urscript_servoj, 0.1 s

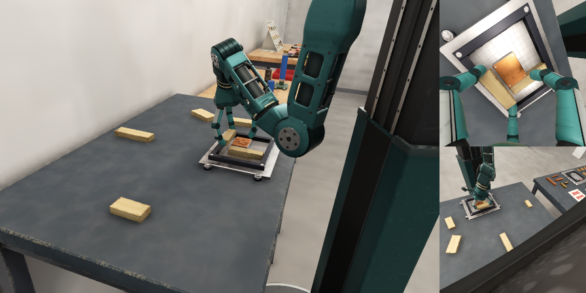R joints 41 -2 131 -29 -107 -161, 224 -213 62, -24 9 -97, -17 98 13, 89, tips 0 -61 152, 37 22 152, -48 27 152. Torso joints 723. Camera 283 598 411, -1 -90 -44, -100 -1 5
servoj([0.7207, -0.0283, 2.2886, -0.5131, -1.8617, -2.8048])
rq_move(101)
set_thumb([0.000, -0.061, 0.152])
set_index([0.037, 0.022, 0.152])
set_middle([-0.048, 0.027, 0.152])
set_torso([0.723])

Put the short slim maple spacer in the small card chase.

servoj([0.7298, -0.0353, 2.2759, -0.5003, -1.8477, -2.7997])
rq_move(125)
set_thumb([0.000, -0.055, 0.152])
set_index([0.040, 0.023, 0.152])
set_middle([-0.041, 0.023, 0.152])
